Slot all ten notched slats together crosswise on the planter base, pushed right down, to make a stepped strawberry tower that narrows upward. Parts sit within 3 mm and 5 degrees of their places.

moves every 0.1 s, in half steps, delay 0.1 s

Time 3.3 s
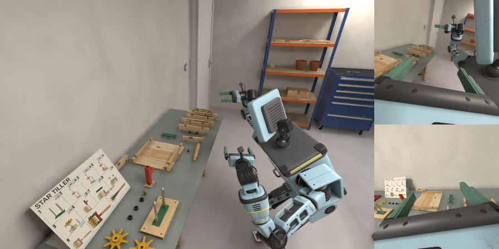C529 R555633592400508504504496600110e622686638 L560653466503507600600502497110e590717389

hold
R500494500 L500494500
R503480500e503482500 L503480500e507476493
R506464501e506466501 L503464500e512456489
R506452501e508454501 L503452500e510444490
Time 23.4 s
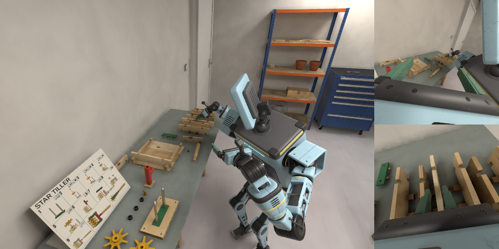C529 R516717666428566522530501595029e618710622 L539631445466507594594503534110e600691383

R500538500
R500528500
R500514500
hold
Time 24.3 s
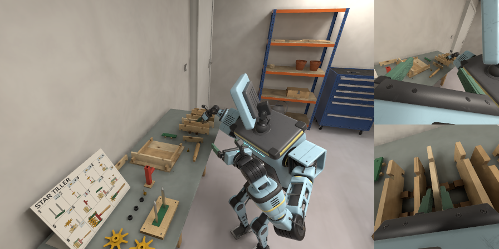C529 R516722666428566522530501595013e619713620 L539631445466507594594503534110e600691383

R500498500
R500482500
R500458500
R496428495
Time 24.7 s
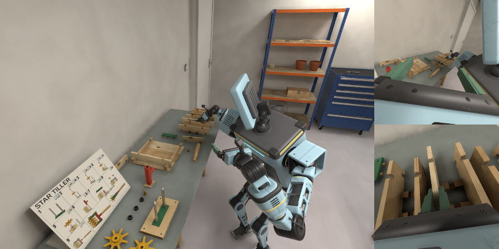C529 R516720666428566522530501595013e619711622 L539631445466507594594503534110e600691383

R491410487e485464531
R470422462
R448448439
R436472425
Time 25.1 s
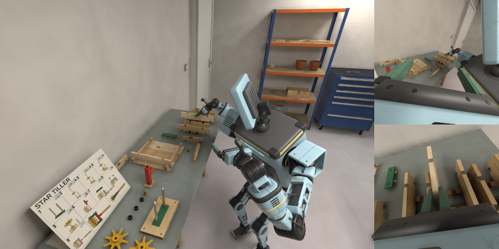C529 R511703660428566523531501595013e613704629 L539631445466507594594503534110e600691383

R432486419
R432496416
R432500416
R433502418
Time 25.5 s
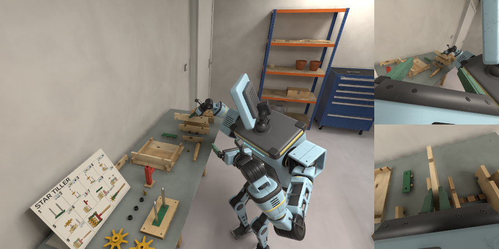C529 R495700640428566523531500595013e601701634 L539631445466507594594503534110e600691383

R433502418
R433504418
R432502416
R433502418
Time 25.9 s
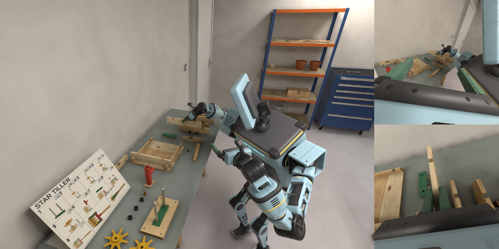C529 R482701624429566523531500595013e582697638 L539631445466507594594503534110e600691383

R433502418500502500500
R433502418
R433502418e398446492
R432504416e401440485
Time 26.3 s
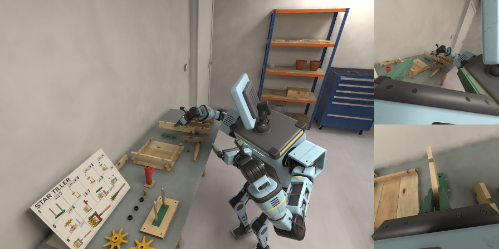C529 R467701606429566524532500595013e560687638 L539631445466507594594503534110e600691383

R433508418
R434514419
R441524424
R460532448
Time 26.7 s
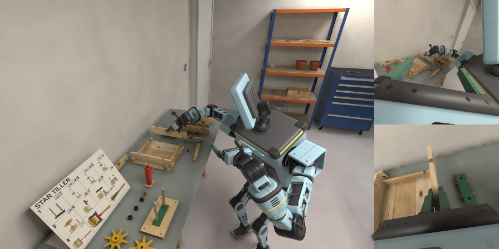C529 R452704588429566525532500595013e539674631 L539631445466507594594503534110e601691383

R480534472
R493522490
hold
hold
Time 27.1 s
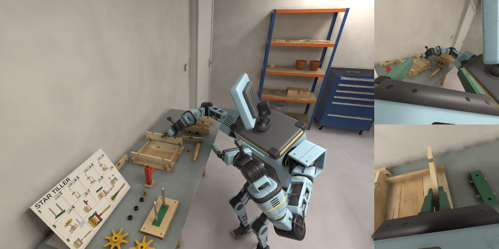C529 R447710583429566524532500595013e535672629 L539631445466507594594503534110e601691383

hold
R502504499500502500500
R502510499
R502516499
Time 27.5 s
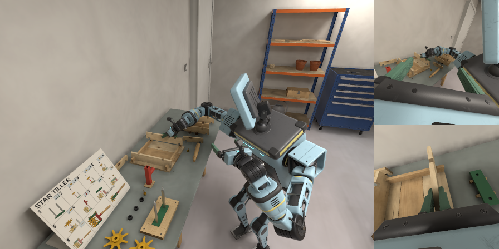C529 R448711583429566525533500594013e535672629 L539631445466507594594503534110e601691383

R503522500
R500526500
R500528500
R500526500
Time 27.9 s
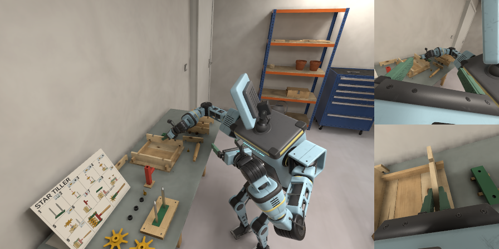C529 R448716583429566525533500594013e534672629 L539631445466507594594503534110e601691383

R500524500
R500520500
R502514499
hold
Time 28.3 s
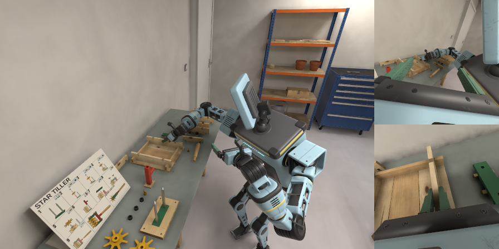C529 R448720583429566525533500594013e534672628 L539631445466507594594503534110e601691383

hold
R500506500499500498522
hold
R500504500
hold
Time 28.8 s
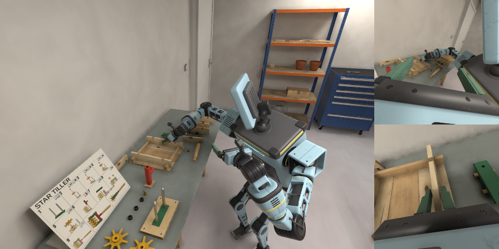C529 R448721583429566525533500594035e534672628 L539631445466507594594503534110e601691383

R502496499
R500480500
R501460502
R502432503
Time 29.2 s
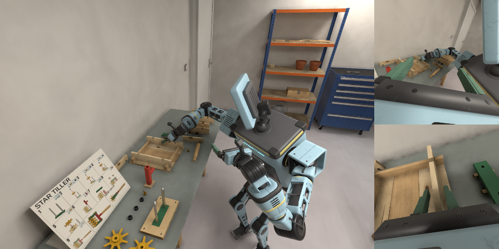C529 R448718583429566525533500594035e534672629 L539631445466507594594503534110e601691383

R507412510
R525422534
R542446561501500502500e559540531
R553470580e579552534
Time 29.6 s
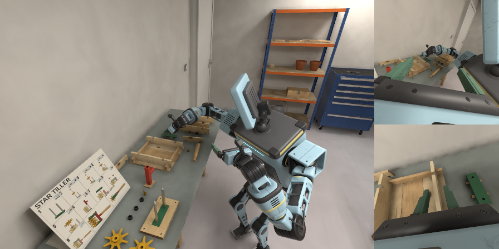C529 R452702588429566524533500594035e542677633 L539631445466507594594503534110e600691383

R559488586e588558530
R559498586e594558524
R560502587500500500497e598556516
R562504586501500502497e596550507
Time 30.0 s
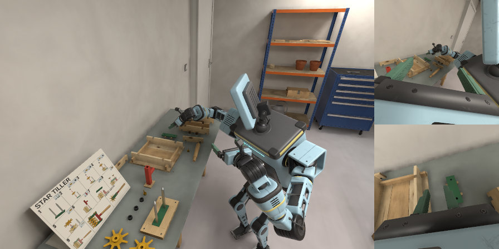C529 R465699606429566524532500595033e563690638 L539631445466507594594503534110e600691383

R561504584
R559504586
R559504586500500500500
R559504586
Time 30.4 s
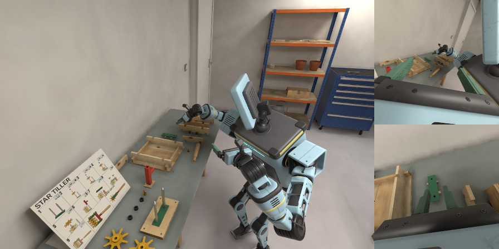C529 R478700625428565524532500595032e583699637 L539631445466507594594503534110e600691383

R562504586e580520484
R561504584e574514483
R559504586500498500500e566512482
R559504586e556510482
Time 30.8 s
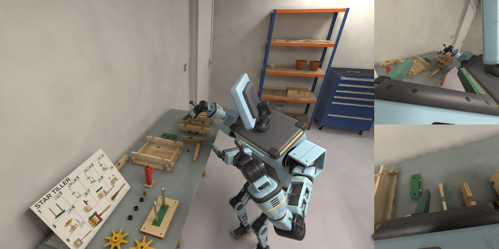C529 R492701644428565524532501595032e599703634 L539631445466507594594503534110e600691383

R561504584501500502497e550508481
R561504584
R561506584500500500500
R561508584
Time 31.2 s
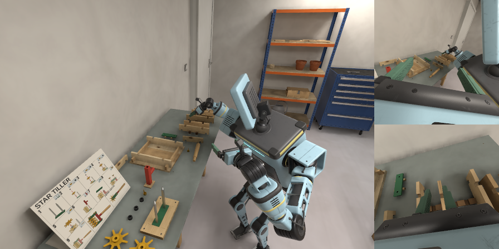C529 R507702665427565523531501595029e609704630 L539631445466507594594503534110e600691383

R561510584
R558518581
R554528575
R537534552
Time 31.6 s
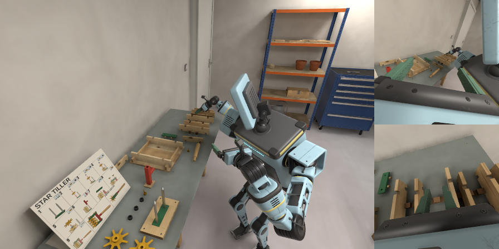C529 R519706682427565523530501595029e614704628 L539631445466507594594503534110e600691383

R520532528
R508520511
hold
hold
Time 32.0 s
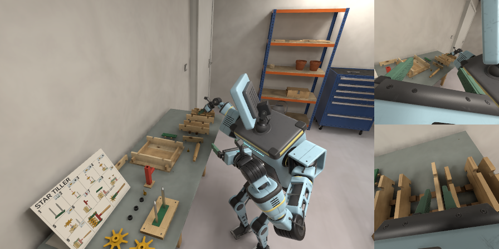C529 R522711686427564523530501595029e615706627 L539631445466507594594503534110e600691383

hold
R499512498
R499526498501498502500
R500538500e496526488
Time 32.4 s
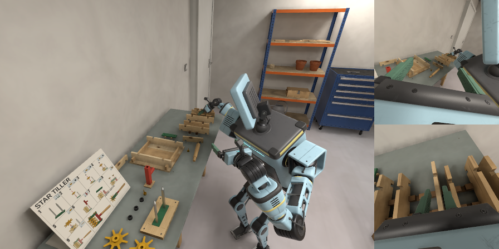C529 R522713686427564522530501595029e615707626 L539631445466507594594503534110e600691383

R500544500500500500500e495528486
R500540500
R500528500
R500516500
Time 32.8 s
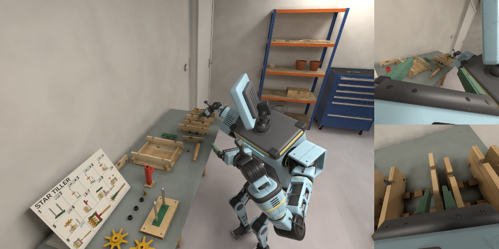C529 R522722686427564522530501595029e614712623 L539631445466507594594503534110e600691383

hold
hold
R500498500500500500471
hold
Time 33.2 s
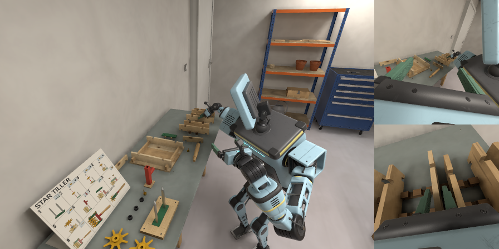C529 R522722686427564522530501595019e614712623 L539631445466507594594503534110e600691383

hold
hold
R500496500
R500480500
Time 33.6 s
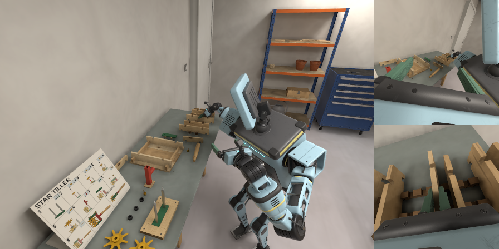C529 R522722686427564522530501595013e614712623 L539631445466507594594503534110e600691383

R498458497
R488432487500496500500
R477418472500490500500
R457432450500482500500
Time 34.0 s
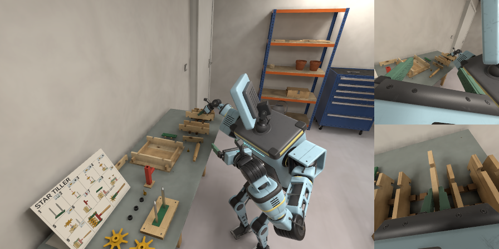C529 R518707682426564519525501597013e614705628 L539631445466507594594503534110e600691383

R439458428500474500500e470488519
R428480417500472500500e462500515
R426490415500470500500
R428492414500470500500
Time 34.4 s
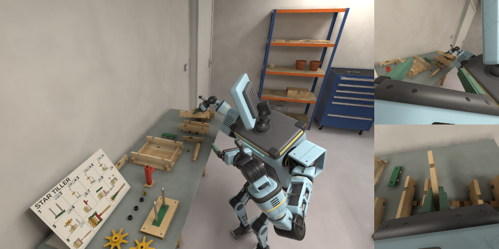C529 R505702666424564505506500600013e606703632 L539631445466507594594503534110e600691383

R428492414498470501500
R428492414500470500500
R428494414500470500500
R428494414500470500500
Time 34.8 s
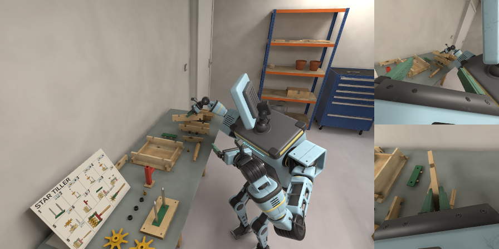C529 R489701647425564487483501599013e595701635 L539631445466507594594503534110e600691383

R429492415500470500500
R431492414500470500500
R431492414498470501500
R430492417498470501500
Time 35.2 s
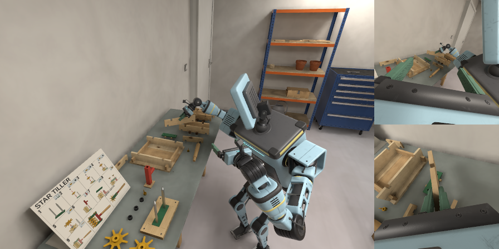C529 R473699628430564470461501592013e580697638 L539631445466507594594503534110e600691383

R432492416501470502500
R431494414501470502500
R431494414500472500500
R432492416500472500500
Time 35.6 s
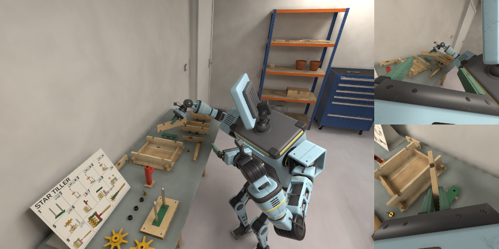C529 R456698607440564453439501579013e563691638 L539631445466507594594503534110e600691383

R432492416500470500500
R432492416500470500500
R432492416500470500500
R433492418500472503500
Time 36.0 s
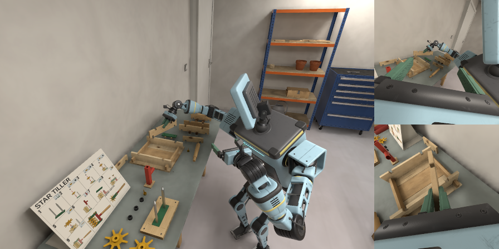C529 R442696590451564441424501565013e543679633 L539631445466507594594503534110e600691383

R433492418500472503500
R435494416500470500500
R433496418500470500500
R437506422500474500500
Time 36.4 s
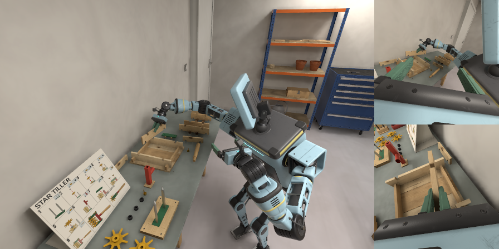C529 R426695570467564430410501544013e523661619 L539631445466507594594503534110e600691383

R443516428500476500500e412484395
R457526444500482500500
R475536466500490500500
R489526488498496501500
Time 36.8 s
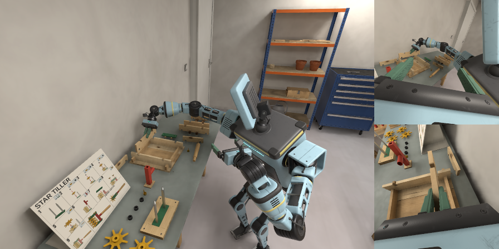C529 R418700560475564427406501533013e509660600 L538631445466507594594502534110e600691383

hold
R501500502500500500500
hold
R500500500
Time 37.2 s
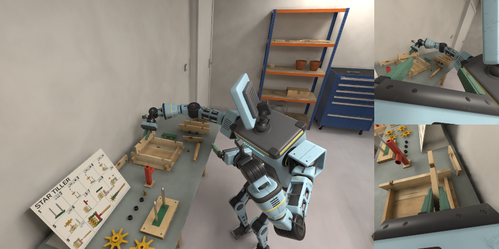C529 R418701560475564427405500533013e508661599 L539631445466507594594503534110e600691383

R500504500
R500510503
R500516503
R501522502
R500526500
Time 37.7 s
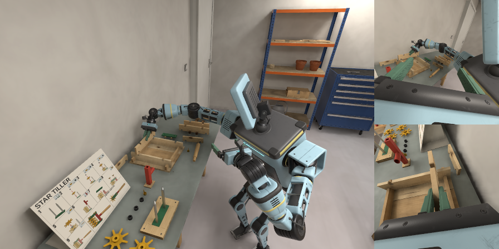C529 R418704560475564427405500532013e508663599 L539631445466507594594503534110e600691383

R500526500
R500526500
R501526502
R500522500
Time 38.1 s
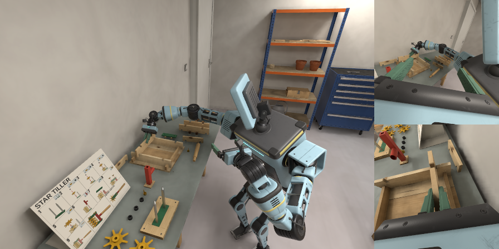C529 R418710561475564427405500533013e508665599 L539631445466507594594503534110e600691383

R500516500
R500508500
hold
hold
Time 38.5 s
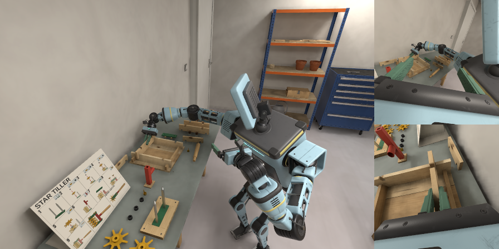C529 R418712560475563427405500533013e507666599 L539631445466507594594503534110e600691383

R500506500502500499527
hold
hold
hold
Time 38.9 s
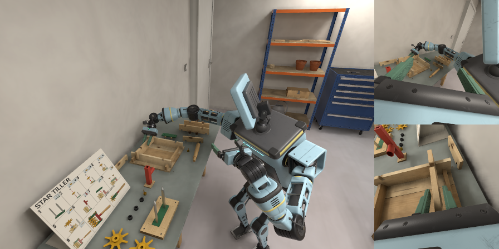C529 R418713560475564427405500532040e507666599 L539631445466507594594503534110e600691383

hold
hold
R500494500
R500478500
R501456502
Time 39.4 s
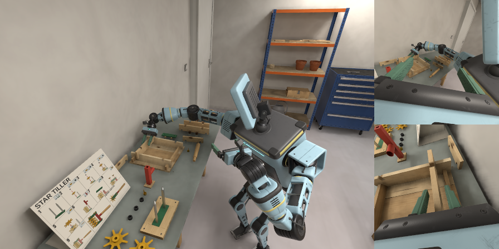C529 R418712560475564427405500532040e507665599 L539631445466507594594503534110e600691383

R504426505500502500500
R511414512500506500500
R528434525500514500500
R540460538500522500500
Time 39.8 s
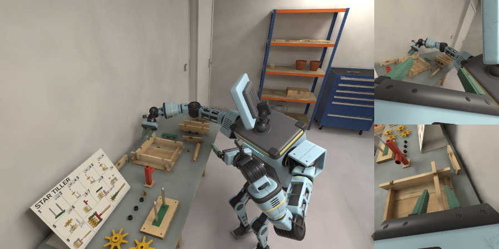C529 R420696562473564428407500536040e513658607 L539631445466507594594503534110e600691383

R550478545500526500500
R560494553502530499500
R566504558502534499500
R569508559500534500500e585598567
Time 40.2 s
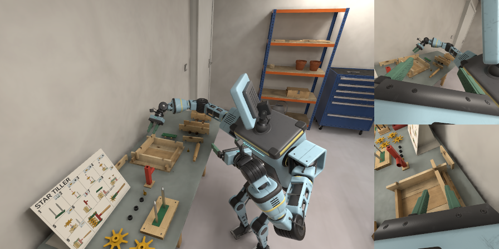C529 R432693573458565436417500555040e532668627 L539631445466507594594503534110e600691383

R569510559500536500500
R568510564502536499500
R569508561502536499500
R570510563500536497500
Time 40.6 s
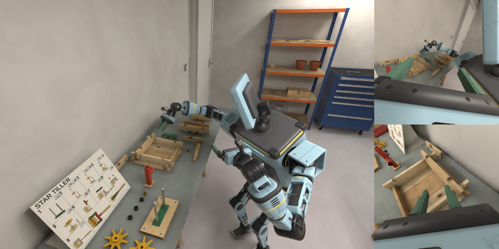C529 R449695587440565452438500578040e550687635 L539631445466507594594503534110e600691383

R570512563500536497500e578552513
R572512562500536497500e581542510
R573510563500534497500
R573510563500534497500
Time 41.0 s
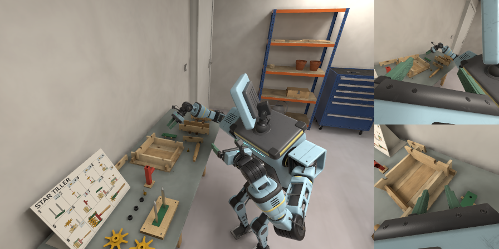C529 R465697601430565470461501592040e567699637 L539631445466507594594503534110e600691383

R573512563500536497500
R573512563502536496500
R573512563502536496500
R574512565500536497500
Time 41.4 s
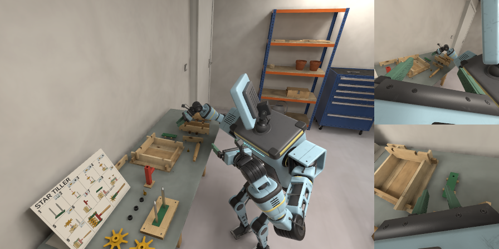C529 R479699613425566488485501599040e584706634 L539631445466507594594503534110e600691383

R574512565502536499500
R576512564502534499500
R574516562500534497500
R573528561500536497500e572516470
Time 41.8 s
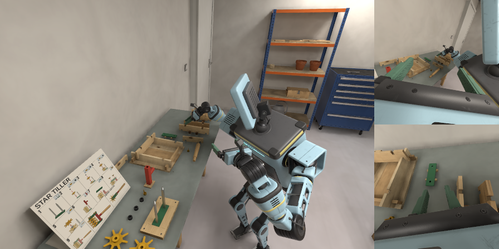C529 R495702627425566508512501599040e599712629 L539631445466507594594503534110e600691383

R561536550499530498500
R537538530500518500500
R515532514
R504518505
